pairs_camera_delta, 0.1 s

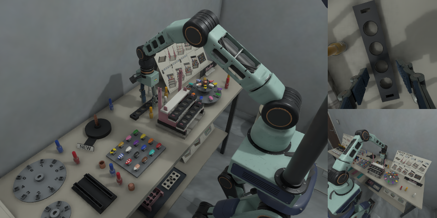R -77 -39 1222, 0 76 65, -80 -39 46, 60. Base. Camera 796, 0 -76 -65

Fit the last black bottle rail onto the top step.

position x=-1 y=+5 z=+4 rotation rx=+0.1 ry=+0.1 rz=+0.1 | base forward=+0 left=+0 turn_left=+0.0
